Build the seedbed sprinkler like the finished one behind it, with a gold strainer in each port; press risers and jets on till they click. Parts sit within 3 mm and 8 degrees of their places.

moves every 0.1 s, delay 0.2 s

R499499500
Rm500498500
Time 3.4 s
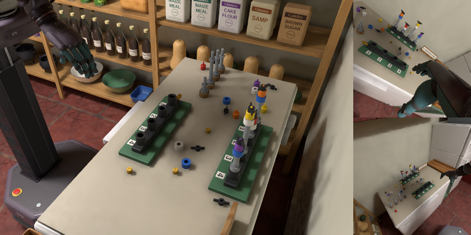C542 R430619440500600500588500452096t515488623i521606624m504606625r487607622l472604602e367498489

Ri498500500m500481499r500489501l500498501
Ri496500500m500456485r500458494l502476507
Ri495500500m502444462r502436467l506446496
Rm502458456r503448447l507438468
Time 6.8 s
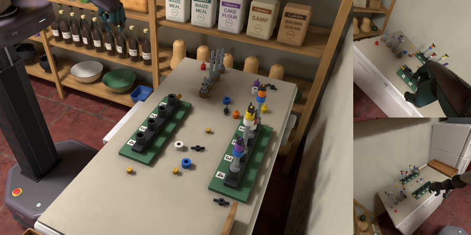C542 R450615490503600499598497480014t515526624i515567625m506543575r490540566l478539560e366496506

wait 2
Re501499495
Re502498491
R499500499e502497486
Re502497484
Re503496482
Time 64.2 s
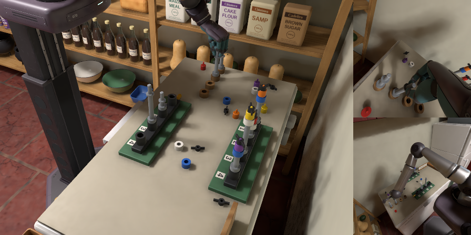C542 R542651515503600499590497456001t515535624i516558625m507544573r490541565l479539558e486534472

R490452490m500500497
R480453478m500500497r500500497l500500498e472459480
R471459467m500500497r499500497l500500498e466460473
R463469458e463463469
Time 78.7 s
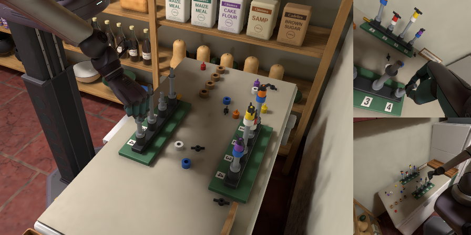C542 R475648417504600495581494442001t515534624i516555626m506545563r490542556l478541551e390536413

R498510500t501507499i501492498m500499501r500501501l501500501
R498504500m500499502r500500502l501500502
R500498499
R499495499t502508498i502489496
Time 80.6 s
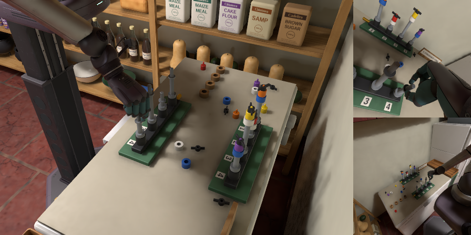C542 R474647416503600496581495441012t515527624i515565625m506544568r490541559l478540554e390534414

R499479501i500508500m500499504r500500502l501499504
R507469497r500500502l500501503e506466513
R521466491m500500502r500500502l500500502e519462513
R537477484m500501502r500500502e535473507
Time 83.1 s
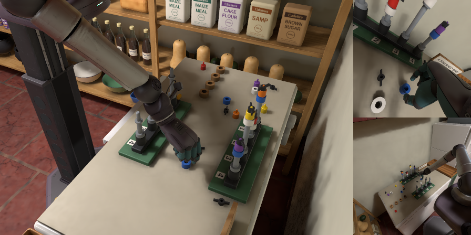C542 R509673400502600498581497441022t515521624i515573626m507543574r490541566l478539560e424558409

R499511500
R499507501i500494500
Rt500505500i500494500
Rt500504500i500494500
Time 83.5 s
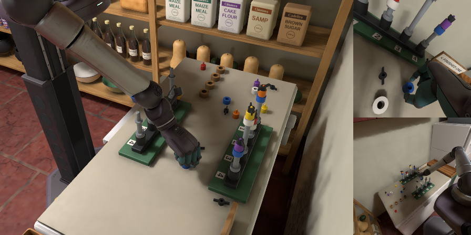C542 R509678400502600499581497441015t515526624i515569626m507543574r490541566l478539560e424562409

Rt500504500i500494500
R499497500t500503499i500496499
R499486501t501508498i501492497m500500498r500500498l501500498
R498471501t501510497i502490497m500500497r500500497e496476500
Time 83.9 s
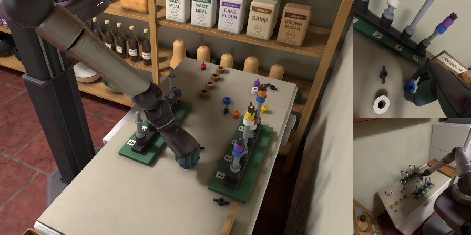C542 R509678400502600499581497441012t515527625i515565626m507543574r490541566l478539560e424562409

R495453502m500500497l501501497e495457502
R491440504500501500500t501512497i502489497m500500497r500500497e491443505
R485434508500504500500t501511497i501489497m500500497r500500497l501500497e486436508
R478433512500509500500m500500497l500500498
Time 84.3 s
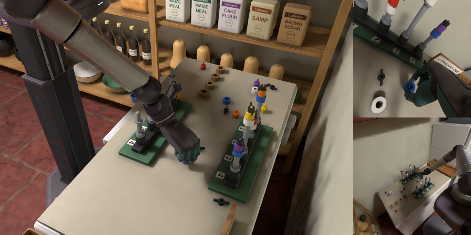C542 R508669400502600498581497441011t515528624i516564626m507543571r490540563l479540557e422551410

R470437515500514500500m500500497r500500497l500500498
R463441518500518500500m500500497l500500498
R456448521500521500500e473450518
R451455524501522500500m500500497r500501498l500501498e471456519
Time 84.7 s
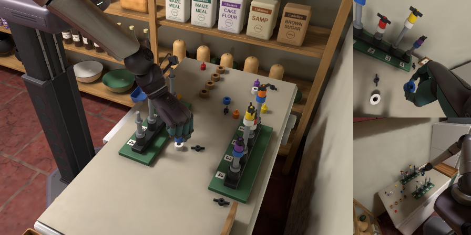C542 R499645404503600498572496431010t515529624i515564626m507544567r490540559l479540554e415531414

R444465527501523501500e470465517
R443477528500522501500
R452497524500519501500m500501498r499501499l500501499
R466513517500515500500
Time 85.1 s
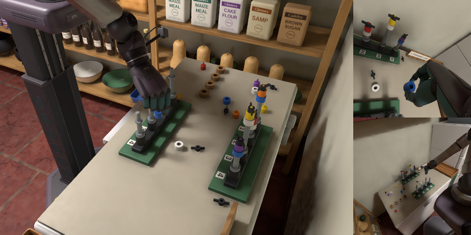C542 R485633411502600498556497417010t515529624i515564626m507544564r490541557l479541552e405518419

R481517509500510500500
Rr500501499
hold
R499501502
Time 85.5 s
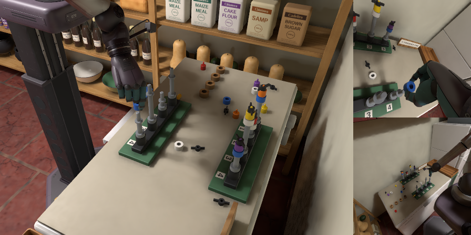C542 R474636416502600497541497409011t515529624i515564626m507545562r490542557l478541552e404521418

hold
hold
R500503501
R500507502
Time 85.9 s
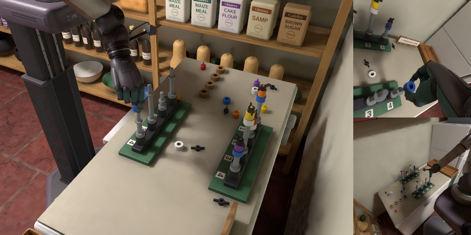C542 R474637416501600497540497409011t515529624i515564626m507545562r490543556l478541551e404521417

R500509502
R499511501e501513494
R499514501e500516492
R499518501e502520491
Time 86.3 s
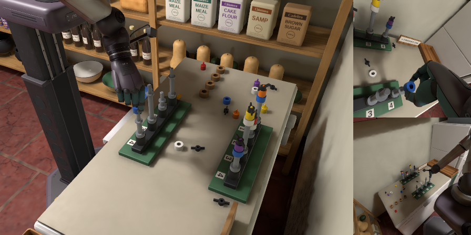C542 R474640416501600497541497409011t515529624i515564626m507545562r490543556l478541551e405524416

R499519501e503520491
R499518501t500508498i501492498
R500512501t500503499i500497499
R499507501t500499500i500501500
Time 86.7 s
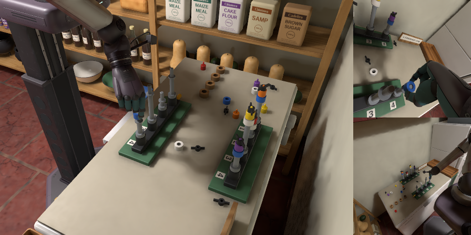C542 R474645416501600497541497409011t515528624i515564626m507545562r490543556l478541551e406530413

Rt500497500i500503500
R499500501t500495500i500505500
Rt500493500i500507500m500499505r500500503l500499502
Rt500496500i500505500m500499506r500499504l501498506
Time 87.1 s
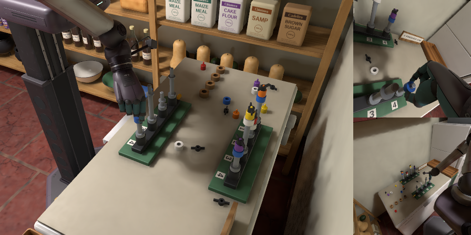C542 R474647416501600497540497409017t515524624i515569626m507545562r490543556l478541551e407532413

Rm500500506r500498507
R499497501t500499500m499500506r500499504l500499502
R499485501m499500506r500501503l500500502
R501471501r500500502l500500502
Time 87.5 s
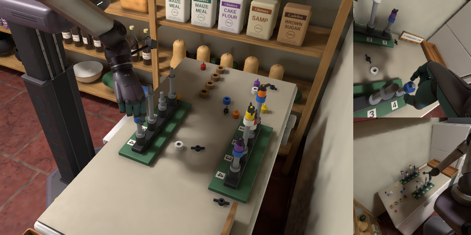C542 R474647416501600497541497409022t515521624i515573626m507544569r490541562l479539557e407532413

R510458502r500500502e499461517
R522455503e508462519
R539472504500504500500r500499501l501500501e528483509
R551495505501508500500r500499501e548509500
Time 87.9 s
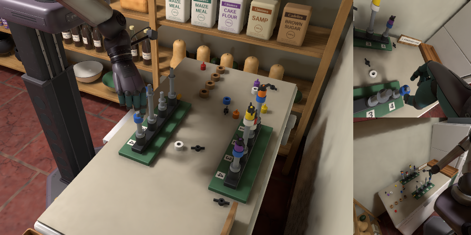C542 R478634417501600497540497409023t515521624i515573626m506543574r490541565l478539559e406522417

R555521505501514500500e562535491
R551539504500518500500r500500501e566551490
R541552504500521500500e565560493
R531560503499521500500e558563497
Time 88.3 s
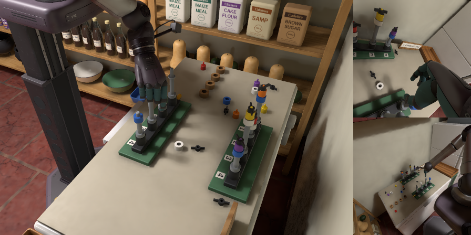C542 R493639418501600498529498404023t515521624i515573626m506543574r490540566l479539559e423528416

R521564503499517500500e547562500
R514565502499511500500e536559502
R508560502e527551504
R503551501e517540503
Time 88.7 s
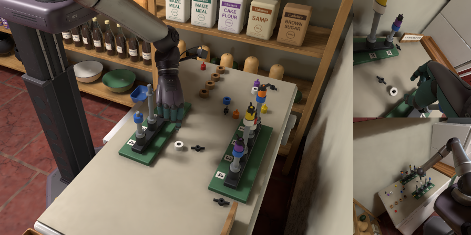C542 R502659418500600497509497400023t515521624i515573626m506543574r490540566l479539559e440548415

R501533501e511527501
hold
R499505500
R499500500
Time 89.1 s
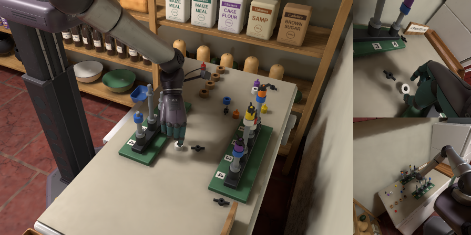C542 R503672419500600497507497400023t515521624i515573626m506543574r490540566l479539559e445559416

hold
hold
R499505500
R498511499
R498515499
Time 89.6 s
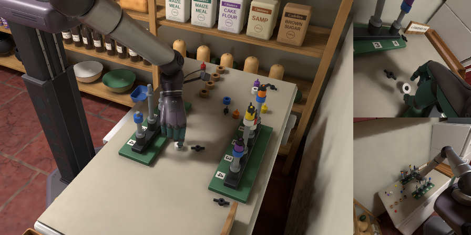C542 R503673418500600497507497400023t515521624i515573626m506543574r490540566l479539559e445559416

R499515500t500505500i500494500
R500511501
R500507501i500494500
Rt500504500i500494500
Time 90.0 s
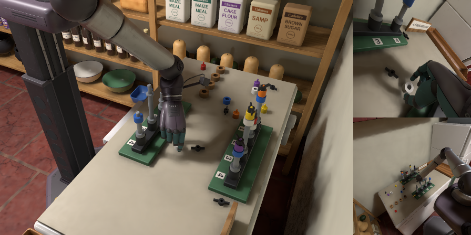C542 R503678418500600497507497400017t515524624i515569626m506543574r490540566l479539559e446563417

Ri500494500
Rt500501500i500496499
R499497500t500503499i500495498r500500499
R499486500500498500500t501508498i501492497m500500497r500500497l500500498
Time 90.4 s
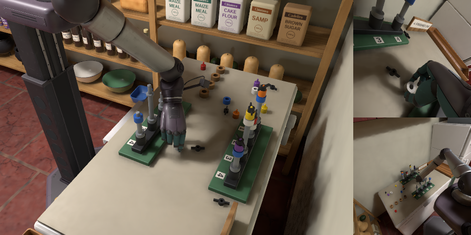C542 R503678418500600497507497400014t515526624i515565626m506544574r490540566l479539559e446563417

R498471500500495500500t501511497i501491497
R497453502500490500500i501491498m500500497r500500497l501500497e483460494
R495440503500485500500m500500497r500500497e475448494
R493432505500481500500m500500497l501501498e468440496
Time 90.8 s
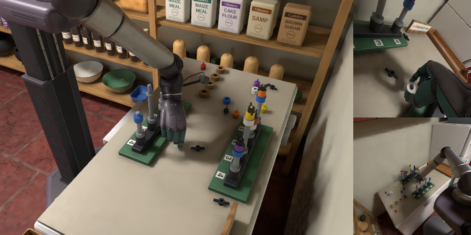C542 R503671418500600497512497401012t515527624i515564625m506544571r490540563l479539557e444557416

R490430507500479500500t500509498m500500497r500500497l500500498e464435500
R486430510500479500500e461433505
R481432512500479500500m500500497r500500497l500500498e457433510
R476434516500479500500e453433516
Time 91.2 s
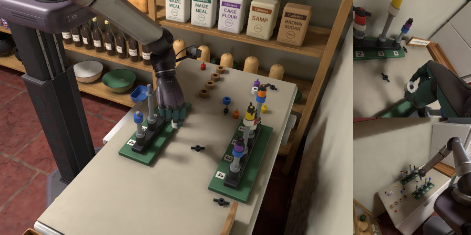C542 R501649420501600497533497406012t515527624i515564625m506544568r490540560l479540555e433537416

R471437519501479500500m500500497r500501498l500501498e449435522
R465442523501479500500e446437529
R461451526500479500500m500501498r500501498l500501498e446444532
R464475524500482500500e457468520
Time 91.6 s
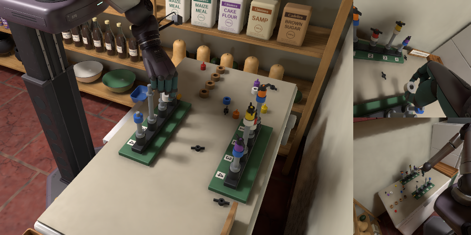C542 R492628425502600498554497416012t515527624i515564625m506544565r490541558l479540553e417515422

R472498519500486501500e472492505
R484510511501491501500m500500499r499502499l500501499e486506495
Re494507495
hold
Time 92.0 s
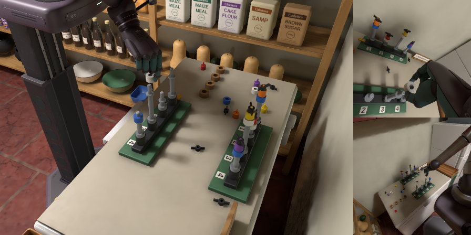C542 R482624432502600498569497428013t515527624i515564625m506545563r490542556l478542551e406508426

hold
hold
R499499501
hold
R499501501
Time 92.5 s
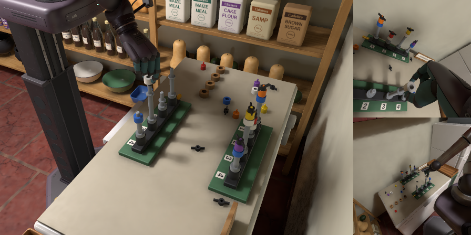C542 R482624432502600498570498428012t515527624i515564625m506545563r490543556l478542551e405509425

R499504502
R500507502
R500509502
R500512501
R499516501
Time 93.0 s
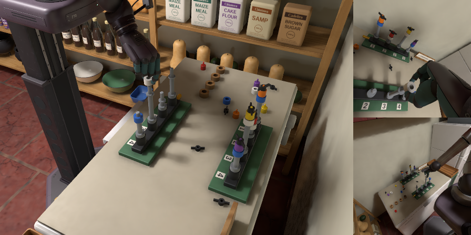C542 R482626433502600498570498428012t515527624i515564625m506545563r490543556l478542551e406511424

R499519501
R499519501
R499516501t500504499i501495499
R499510501t501500500i500499500
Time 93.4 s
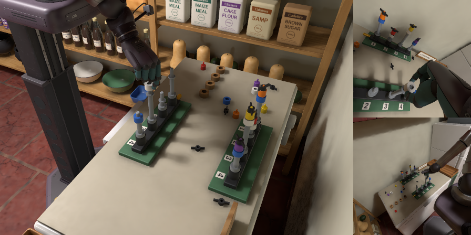C542 R482632433502600498569498428012t515527624i515564625m506545563r490543556l478542551e408517420

Rt500498500i500502500
Rt500496500i500504500
Rt500495500i500507500m500500502r500499502l500499501
Rm500499507r500497503l501497503
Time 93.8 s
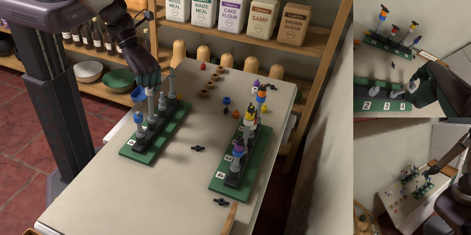C542 R482634433502600498570498428016t515525624i515567626m506545563r490543556l478542551e409520418

Rt500499501m500499509r500498506l500499504
Rm500499507r500499504l500499503
R499491500t500500501m500500502l501499506
R499477500t500499500m500500502r500501504e492478513
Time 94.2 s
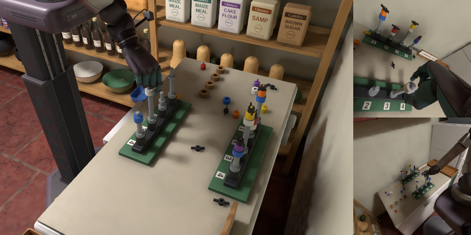C542 R482634433502600498570498428021t515521625i515573626m506543571r490540561l478540555e409520418

R508467506500498499500m500500502
R523464516500494499500
R540471526500490500500m500500502r500500502
R553482534500488500500e542490512
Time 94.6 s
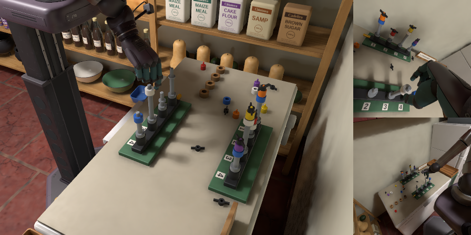C542 R486625435502600498572497430022t515520625i515573626m506543573r490541565l479539559e408512423

R559492538500487500500r500499501e550504505
R560499539500487500500e553514501
R560503539500487500500e555518502
R560506539500487500500e555521504
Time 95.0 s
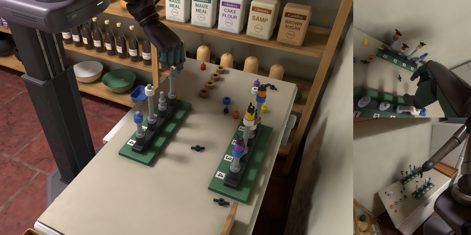C542 R502622445502600498580497440022t515520625i515573626m506543574r490540566l479539559e423510426

R560509539500486499500e554523506
R560511538500486499500e553525509
R559514538500486499500e552527511
R558516538500487500500e551529514
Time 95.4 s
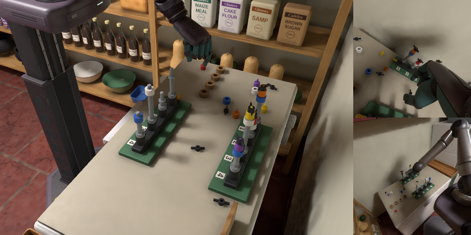C542 R525625459502600499589498455022t515520625i515573626m506543574r490540566l479539559e441517428

R558518537500487500500e550531516
R557521537500488499500
R556524536500490499500
R555527535500493499500
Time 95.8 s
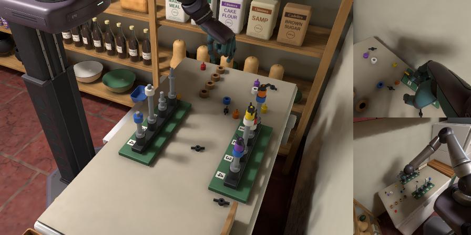C542 R544632471502600499595498468022t515520625i515573626m506543574r490540566l479539559e457527433

R554530534e546541530
R552534533e544546533
R549539532e541550535
R546544529
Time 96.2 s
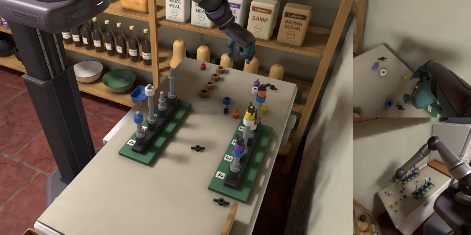C542 R563642483502600500596498473022t515520625i515573626m506543574r490540566l479539559e473539443

R540551525
R533557520
R523559515
R514555509
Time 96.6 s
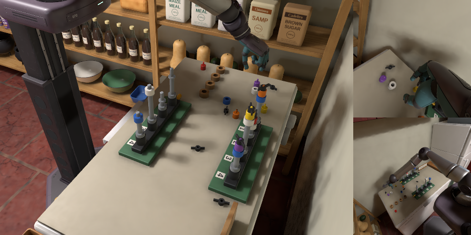C542 R576659491502600499596498473022t515520625i515573626m506543574r490540566l479539559e484556455

R506543503
R501525500e502524508
hold
hold
